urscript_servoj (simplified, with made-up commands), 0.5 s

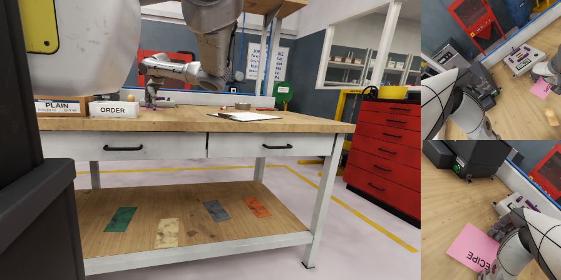R joints 62 31 -51 74 46 -64 32, 828 -121 865, 1 0 -100, 95 30 1, 67, tips 12 9 134, 25 91 135, 6 92 135, -11 94 131. L joints 106 48 -77 81 -100 78 -122, 695 58 1134, 0 0 -100, -100 0 0, 104, tips 9 10 133, 25 -112 135, 6 -113 135, -11 -113 131. Torso joints 655. Camera -224 -185 967, 94 -23 -25, -22 -97 6
right: servoj([1.0895, 0.5383, -0.8868, 1.2851, 0.8035, -1.1218, 0.5669])
right: rq_move(91)
right: set_thumb([0.012, 0.009, 0.134])
right: set_index([0.025, 0.091, 0.135])
right: set_middle([0.006, 0.092, 0.135])
right: set_ring([-0.011, 0.094, 0.131])
left: servoj([1.8474, 0.8379, -1.3487, 1.4099, -1.7432, 1.3539, -2.1376])
left: rq_move(0)
left: set_thumb([0.009, 0.010, 0.133])
left: set_index([0.025, -0.112, 0.135])
left: set_middle([0.006, -0.113, 0.135])
left: set_ring([-0.011, -0.113, 0.131])
set_torso([0.655])

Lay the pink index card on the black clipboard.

right: servoj([0.9579, 0.7354, -0.8307, 1.5888, 0.9517, -1.1202, 0.3782])
right: rq_move(93)
right: set_thumb([0.011, 0.011, 0.134])
right: set_index([0.025, 0.092, 0.135])
right: set_middle([0.006, 0.093, 0.135])
